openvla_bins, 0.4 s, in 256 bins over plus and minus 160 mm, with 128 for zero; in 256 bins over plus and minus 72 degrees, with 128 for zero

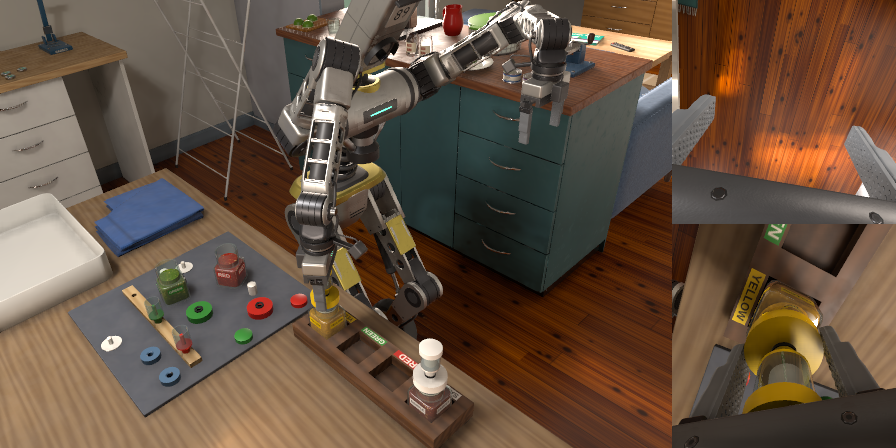R -24 145 1168, 8 83 55, -17 56 -81, 59. L 456 -212 1263, 8 83 56, 76 -41 51, 110. Base. Camera 894, -8 -83 -56

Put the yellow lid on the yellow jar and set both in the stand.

129 135 132 128 130 129 123 128 128 128 128 128 128 255 128 128 128
